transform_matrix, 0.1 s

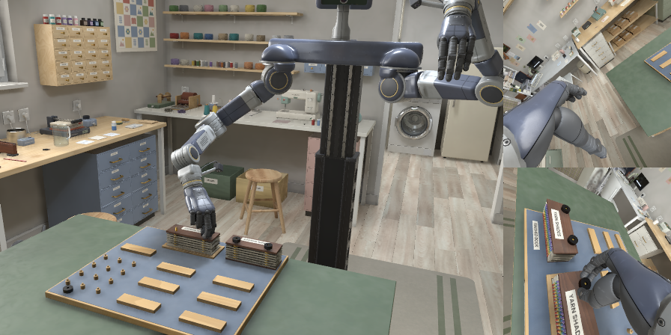R 519 -276 913, -1 0 -100, 63 78 -1, 17, tips 15 32 125, 23 62 125, 6 64 126, -10 40 62, -21 40 56. L 442 323 1412, 0 0 -100, -100 0 0, 96, tips 15 12 123, 21 -106 124, 4 -106 125, -13 -107 122, -28 -104 102. Base. Camera 1597 274 1482, -90 -34 -29, -36 93 3
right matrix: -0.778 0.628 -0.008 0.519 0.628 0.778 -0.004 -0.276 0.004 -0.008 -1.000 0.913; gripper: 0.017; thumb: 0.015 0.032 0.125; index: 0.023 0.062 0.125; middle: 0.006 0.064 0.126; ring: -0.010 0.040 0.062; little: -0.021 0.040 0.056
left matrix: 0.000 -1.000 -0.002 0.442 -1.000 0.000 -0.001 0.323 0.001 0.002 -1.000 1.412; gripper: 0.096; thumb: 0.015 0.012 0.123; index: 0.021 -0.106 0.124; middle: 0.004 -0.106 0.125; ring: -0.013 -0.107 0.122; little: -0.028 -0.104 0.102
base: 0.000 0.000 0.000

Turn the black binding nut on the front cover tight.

right matrix: -0.479 0.878 -0.002 0.519 0.878 0.479 -0.004 -0.275 -0.002 -0.004 -1.000 0.912; gripper: 0.002; thumb: 0.016 0.043 0.122; index: 0.022 0.056 0.124; middle: 0.006 0.057 0.124; ring: -0.010 0.040 0.059; little: -0.021 0.041 0.054
left matrix: 0.000 -1.000 -0.002 0.443 -1.000 0.000 -0.001 0.323 0.001 0.002 -1.000 1.412
